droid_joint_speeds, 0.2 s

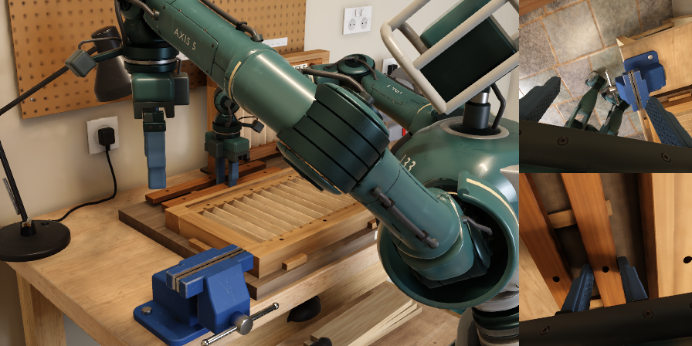R joints 110 40 -123 71 -69 77 -39, 564 -318 59, 1 0 -100, -88 47 -1, 33. L joints 152 46 -125 82 127 -109 59, 420 318 347, 0 0 -100, 50 -87 0, 110. Torso joints 353. Base. Camera 64 991 621, 28 -89 -36, -95 -31 2

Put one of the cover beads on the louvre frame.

[0.05, 0.00, 0.02, 0.00, 0.01, 0.06, 0.00, 1.00, 0.00, 0.00, 0.00, 0.00, 0.00, 0.00, 0.00, 0.00, 0.000, 0.000, 0.000, 0.00]
